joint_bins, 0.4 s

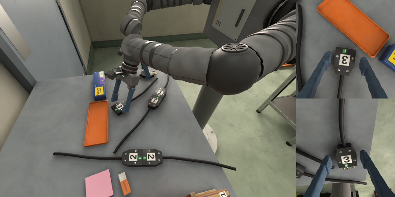R joints 78 30 -89 99 -123 113 31, 446 -96 35, -26 0 -96, 2 -100 0, 73. L joints 87 23 -103 92 -148 97 73, 622 112 35, 37 20 -91, 46 -89 0, 73. Camera 612 532 507, -19 -65 -74, -96 27 1

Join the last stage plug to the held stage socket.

126 128 127 127 127 126 128 150 129 127 124 127 131 123 132 149
